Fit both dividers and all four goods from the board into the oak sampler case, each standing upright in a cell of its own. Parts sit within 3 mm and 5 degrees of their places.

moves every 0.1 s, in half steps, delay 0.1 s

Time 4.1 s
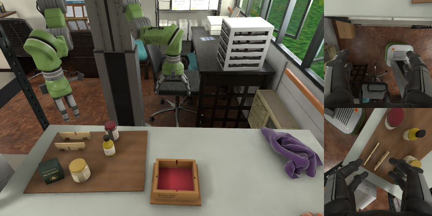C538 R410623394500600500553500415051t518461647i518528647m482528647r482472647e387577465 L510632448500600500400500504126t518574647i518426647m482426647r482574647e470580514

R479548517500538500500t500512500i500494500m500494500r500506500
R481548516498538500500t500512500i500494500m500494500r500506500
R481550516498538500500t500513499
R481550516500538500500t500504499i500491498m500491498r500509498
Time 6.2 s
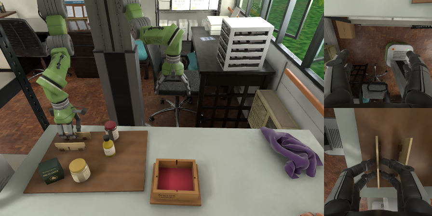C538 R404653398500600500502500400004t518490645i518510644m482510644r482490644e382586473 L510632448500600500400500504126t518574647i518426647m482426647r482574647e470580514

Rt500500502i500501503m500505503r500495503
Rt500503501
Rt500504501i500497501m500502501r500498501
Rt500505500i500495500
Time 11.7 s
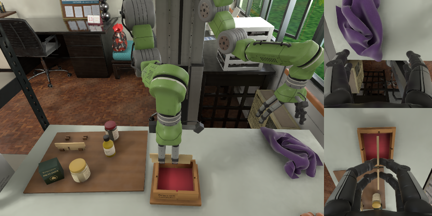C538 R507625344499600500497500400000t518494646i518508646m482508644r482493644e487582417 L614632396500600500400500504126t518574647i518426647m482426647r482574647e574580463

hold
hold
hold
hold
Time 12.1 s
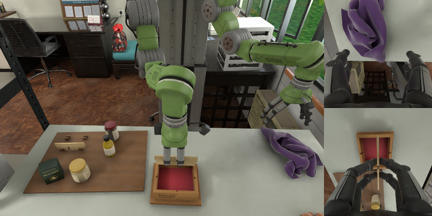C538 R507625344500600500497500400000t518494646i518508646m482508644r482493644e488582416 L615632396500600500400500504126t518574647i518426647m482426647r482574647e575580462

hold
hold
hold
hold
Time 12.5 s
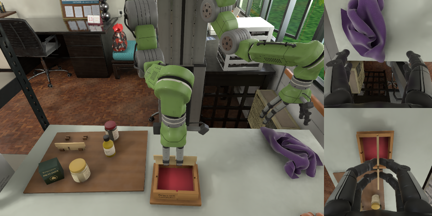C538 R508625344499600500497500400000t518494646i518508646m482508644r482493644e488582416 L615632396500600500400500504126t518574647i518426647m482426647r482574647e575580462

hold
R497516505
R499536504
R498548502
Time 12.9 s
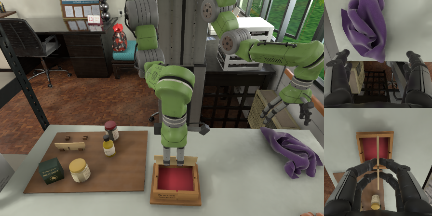C538 R508629344499600501497501400000t518494646i518508646m482508644r482493644e488583417 L615632396500600500400500504126t518574647i518426647m482426647r482574647e575580462

R500548502
R498548502
R499542504
R496524503
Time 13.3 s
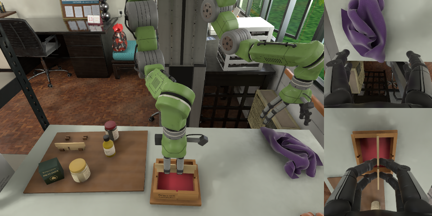C538 R508639344499600501497501400000t518494646i518508646m482508644r482493644e487584418 L615632396500600500400500504126t518574647i518426647m482426647r482574647e575580462

hold
R498500502
hold
hold
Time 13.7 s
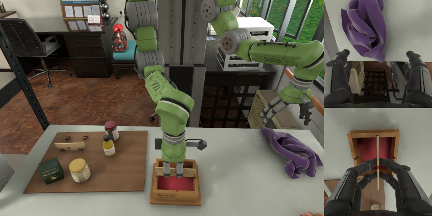C538 R508640344500600500497500400000t518494646i518508646m482508644r482493644e487584418 L615632396500600500400500504126t518574647i518426647m482426647r482574647e575580462

hold
R501502504
R503506504500498498500
R501510504
R499510504
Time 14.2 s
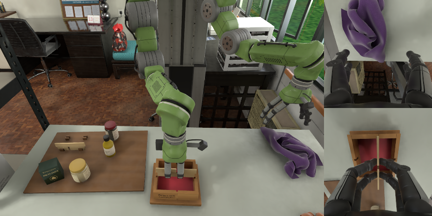C538 R508642345500600500498500400000t518494646i518508646m482508644r482493644e487584419 L615632396500600500400500504126t518574647i518426647m482426647r482574647e575580462

R499510504
R498510502
R498510502
R498510502498500500500
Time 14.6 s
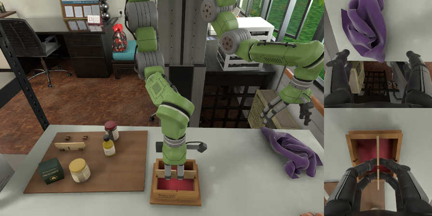C538 R508644345500600500498500400000t518494646i518508646m482508644r482493644e487585419 L615632396500600500400500504126t518574647i518426647m482426647r482574647e575580462

R498510502
R498510502
R498510500
R498510502
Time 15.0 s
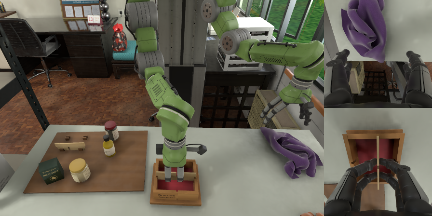C538 R508646345500600500498500400000t518494646i518508646m482508644r482493644e487585419 L615632396500600500400500504126t518574647i518426647m482426647r482574647e575580462

R498508502
R498510502
R498510502
R498510502
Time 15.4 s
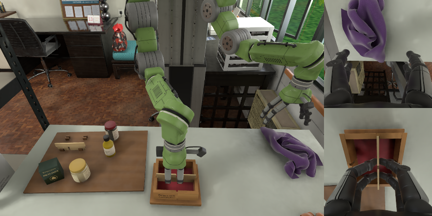C538 R509649345500600500498500400000t518494646i518508646m482508644r482493644e487585419 L615632396500600500400500504126t518574647i518426647m482426647r482574647e575580462

R498510502
R498510502
R498510502
R498510502t500512494i500483492r500514493
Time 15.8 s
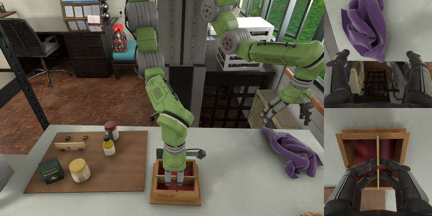C538 R508651345500600500498500400000t518494646i518508646m482508644r482493644e487585419 L615632396500600500400500504126t518574647i518426647m482426647r482574647e575580462

R498510502
hold
R498498502
hold
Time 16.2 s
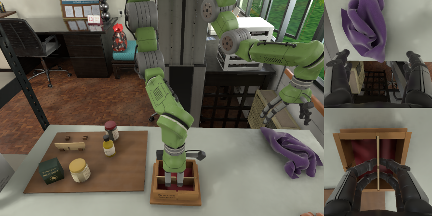C538 R509652345500600500498500400000t518494646i518508646m482508644r482493644e487585419 L615632396500600500400500504126t518574647i518426647m482426647r482574647e575580462

hold
hold
hold
hold
hold
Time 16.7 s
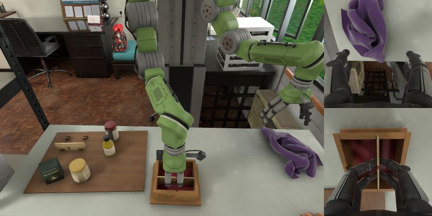C538 R509652344500600500498500400000t518494646i518508646m482508644r482493644e487585419 L615632396500600500400500504126t518574647i518426647m482426647r482574647e575580462

R496498503498500509500
R496498503497500515500
R497502505497500513500
R497508505
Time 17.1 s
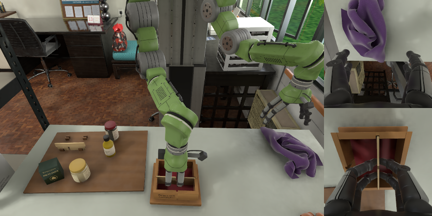C538 R508652345493600498498498400000t518494646i518508646m482508645r482493644e489585419 L615632396500600500400500504126t518574647i518426647m482426647r482574647e575580462

R496514503501500504500
R496514503
R496498503500500500500
hold
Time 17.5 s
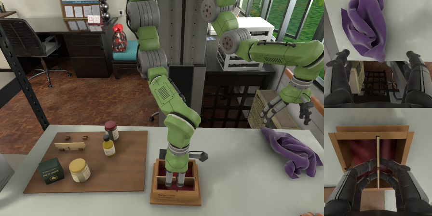C538 R508652345492600498498498400000t519494646i518508646m482508644r482493644e489584419 L615632396500600500400500504126t518574647i518426647m482426647r482574647e575580462

hold
hold
hold
hold
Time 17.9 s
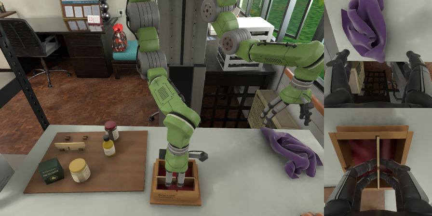C538 R508652344493600498498498400000t519494646i518508646m482508644r482493644e489585420 L615632396500600500400500504126t518574647i518426647m482426647r482574647e575580462

R499498504501500504500
R498498502501500506500
R498500502499500506500
R496506503
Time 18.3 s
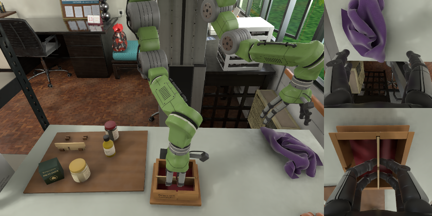C538 R508652344489599498498498400000t519494646i518508646m482508644r482493644e490584419 L615632396500600500400500504126t518574647i518426647m482426647r482574647e575580462

R497510505
hold
R496498503
hold
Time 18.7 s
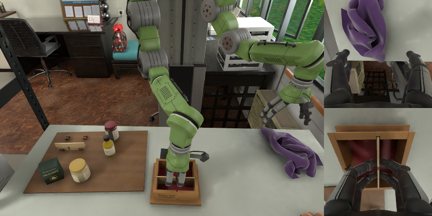C538 R508652345489599498498498400000t519494646i518508646m482508644r482493644e490584419 L615632396500600500400500504126t518574647i518426647m482426647r482574647e575580462

hold
hold
hold
hold
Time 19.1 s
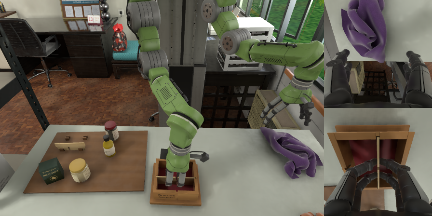C538 R508652345489599498498498400000t519494646i518508646m482508644r482493644e490584419 L615632396500600500400500504126t518574647i518426647m482426647r482574647e575580462

Rt500506497i500490496m500492496r500508496
Rt500501500i500499500m500499500r500501500
Rt500499500i500501500m500501500r500499500
Rt500499500i500501500m500501500r500499500
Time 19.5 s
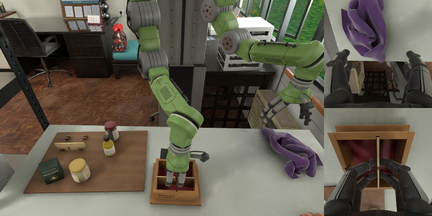C538 R508652345489599498498498400002t519492646i518510647m482510645r482491645e490584419 L615632396500600500400500504126t518574647i518426647m482426647r482574647e575580462

Rt500498500i500502500m500502500r500498500
Rt500498500i500502500m500502500r500497500
Rt500493500i500506500m500506501r500494501
Rm500506501r500494501
Ri500504500m500504501r500496501
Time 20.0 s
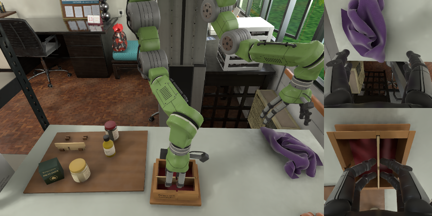C538 R508652345489599498498498400014t519485646i518515647m482515646r482486645e490584419 L615632396500600500400500504126t518574647i518426647m482426647r482574647e575580462

Rr500498501
R498486502501500494500
R496464503505500483500
R483442508504500479500t500496500i500504500m500504500r500496500
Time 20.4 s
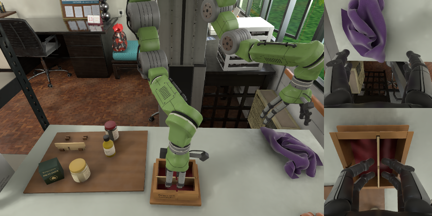C538 R508649345494600499498499400015t519484646i518516647m482516646r482484646e489585419 L615632396500600500400500504126t518574647i518426647m482426647r482574647e575580462

R460428514
R434434526501498496500
R411450533
R396470538t500499500
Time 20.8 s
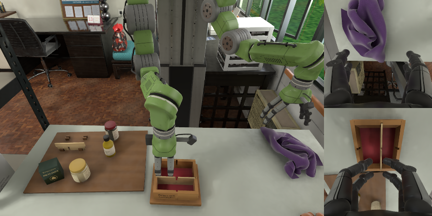C538 R496637349500600499499499400023t519481646i518519647m482519646r482481646e482590424 L615632396500600500400500504126t518574647i518426647m482426647r482574647e575580462

R390480541
R390486541
R388488542502498502500
R398490538
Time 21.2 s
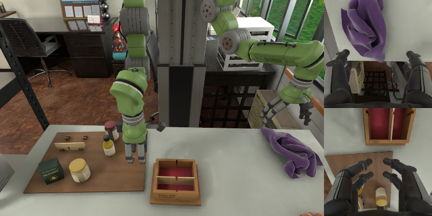C538 R474633357500600499500499400024t519480646i518520647m482520646r482480646e473595431 L615632396500600500400500504126t518574647i518426647m482426647r482574647e575580462

R415492532
R432492526
R437492523
R422490528
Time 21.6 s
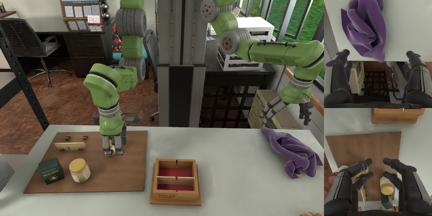C538 R457631364500600499500499400024t519480646i518520647m482520646r482480646e467597435 L615632396500600500400500504126t518574647i518426647m482426647r482574647e575580462

R403488536502498500500
R392486541e465484519
R390488543e467482517
R390486543e466472513
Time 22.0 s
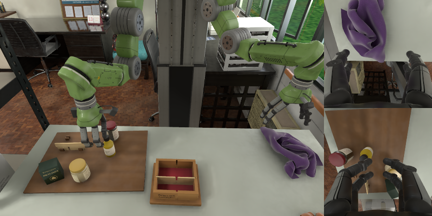C538 R437630370500600498501498400024t519480646i518520647m482520646r482480646e460597439 L615632396500600500400500504126t518574647i518426647m482426647r482574647e575579462

R392482543e465462509
R395488544506498501500e463456508
R397498544e463454510
R406524540e470462512
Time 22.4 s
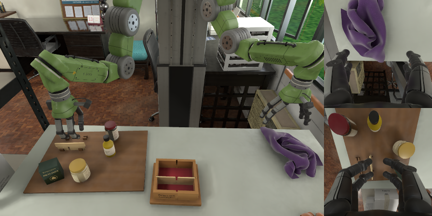C538 R414629379500600499502499400024t519480646i518520647m482520646r482480646e452595440 L615632396500600500400500504126t518574647i518426647m482426647r482574647e575579462

R421554533e479474517
R450568523500498502500e492486520
R476564513498498502500e504494518
R495542505e507494513
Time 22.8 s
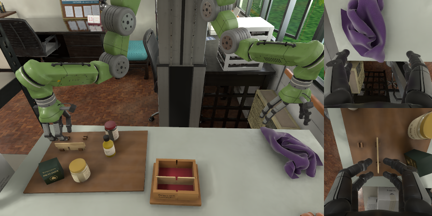C538 R402643384501600501503501400024t519480646i518520647m482520646r482480646e448595443 L614632396500600500400500504126t518574647i518426647m482426647r482574647e575579462

Re506492507
Re505490503
Re505490503
Re502488502
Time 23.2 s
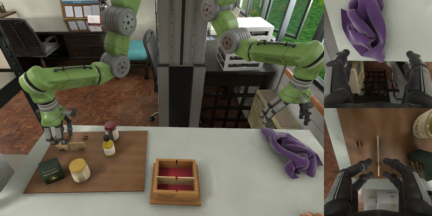C538 R402644384500600500503500400024t519480646i518520647m482520646r482480646e449596443 L615632396500600500400500504126t518574647i518426647m482426647r482574647e575579462

Re502488502
Re502488502
R502500502e502488502
Re502488502
Re502488502
Re502488502
Re502488502
R500494502 L500494502
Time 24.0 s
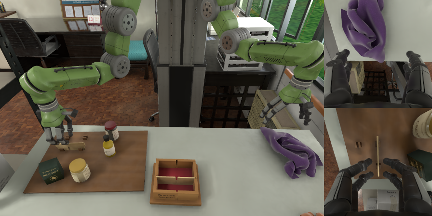C538 R403644383500600500503500400024t519480646i518520647m482520646r482480646e449596443 L615632396500600500400500504126t518574647i518426647m482426647r482574647e575579462

hold
R500502502t500504500i500495500m500497500r500503500
R502522502t500505500m500496500r500504500
R502536502i500496500
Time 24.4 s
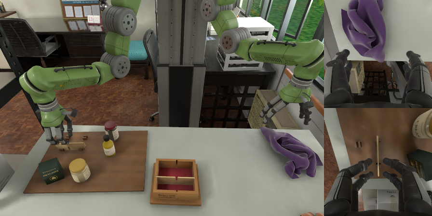C538 R403646383500600500503500400016t519484646i518516647m482517646r482483646e449596443 L615631396500600500400500504126t518574647i518426647m482426647r482574647e575579462

R502542502t500502499i500496498m500497499r500503499
R500536502t500501500i500499500m500500501r500500501
R500520502t500502500i500496499m500498500r500503500
Rt500506498i500491497m500492497r500508497
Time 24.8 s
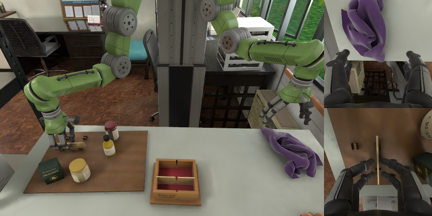C538 R403653383500600500503500400011t519486646i518513646m482515646r482485646e450596444 L615631396500600500400500504126t518574647i518426647m482426647r482574647e575579462

Rt500500501i500501500m500499500r500501500
Rt500502501i500499501m500498501r500502501
Rt500502501i500500502m500499502r500501502
Rt500505500m500497501r500503501
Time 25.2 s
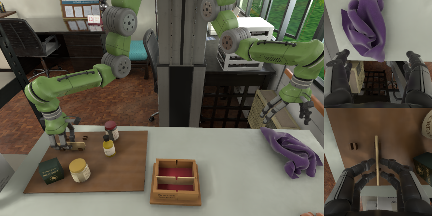C538 R403653383500600500503500400007t519488647i518511646m482513647r482488647e450596444 L615631396500600500400500504126t518574647i518426647m482426647r482574647e575579462

Rt500505500i500496500m500495500r500505500
Rt500505500i500495500m500495500r500505500
Rt499500500i500499500m500495500r500505500
Rt500502498i500496498m500496498r500503498
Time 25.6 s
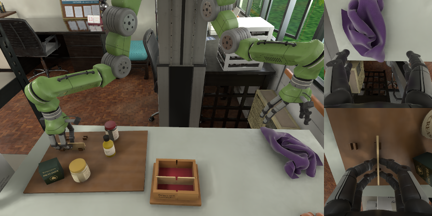C538 R403652383500600500503500400001t518492647i518509647m482509647r482492647e450596444 L615631396500600500400500504126t518574647i518426647m482426647r482574647e575579462

Rt500508496i500489495m500489495r500510495
Rt500513494i500482491m500483491r500517491
Rt500514493i500481490m500481490r500520490
Rt500513494i500481490
hold
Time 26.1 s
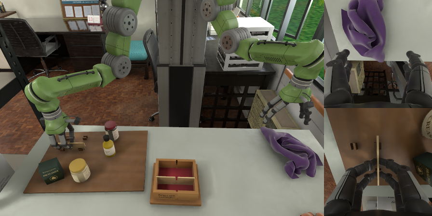C538 R403653383500600500503500400000t518493646i518508646m482507646r482493646e450596444 L615631396500600500400500504126t518574647i518426647m482426647r482574647e575579462

hold
hold
hold
R500502502
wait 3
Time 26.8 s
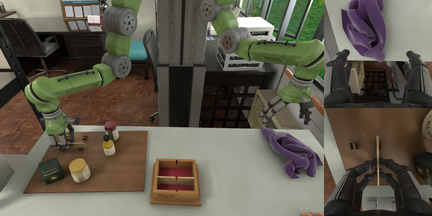C538 R403653383500600500503500400000t518493646i518508646m482507646r482493646e450596444 L615631396500600500400500504126t518574647i518426647m482426647r482574647e575579462

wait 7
Re500490500
Re500482500
Re502474502
Re502466502
Re502454502
Re502444502
Re502432502
Re502418502
Re500404500
Re500390500
Re500386500
R500482502e500394502
R500458502500498500500e502398502
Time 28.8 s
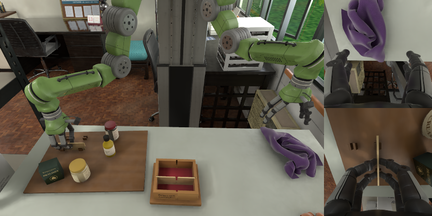C538 R403652383501600501503501400000t518493646i518508646m482507646r482493646e449596444 L615631396500600500400500504126t518574647i518426647m482426647r482574647e575579462

R502428502498490502500e505404505
R507408503496478503500e508410509
R518402498496468501500e509414504
R531408493498464500500e513418501
